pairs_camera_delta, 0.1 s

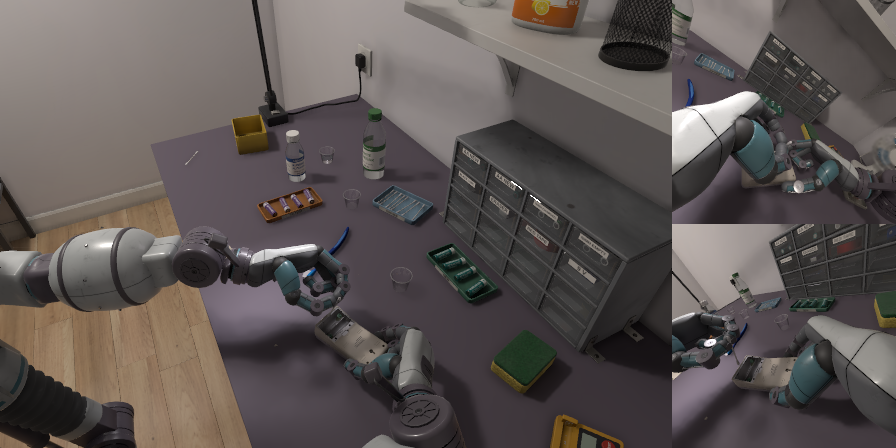R 57 221 793, -56 15 82, 67 -49 55, 37, tips 23 19 153, 22 96 155, 9 56 78. L 5 137 778, 69 67 -26, -68 49 -55, 0, tips 25 -49 133, 29 -65 135, 9 -56 79. Camera 703, -3 -76 -65

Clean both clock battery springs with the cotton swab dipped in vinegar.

R: position x=+0 y=+0 z=+0 rotation rx=+0.0 ry=+0.0 rz=+0.0 grip=-15 thumb thumb_x=+2 thumb_y=+34 thumb_z=-7 index index_x=+5 index_y=-35 index_z=-9 middle middle_x=+0 middle_y=+0 middle_z=+0 | L: position x=+11 y=+22 z=+3 rotation rx=+0.0 ry=-1.1 rz=-0.9 thumb thumb_x=+1 thumb_y=-5 thumb_z=-2 index index_x=+0 index_y=+4 index_z=-2 middle middle_x=+0 middle_y=+0 middle_z=+0
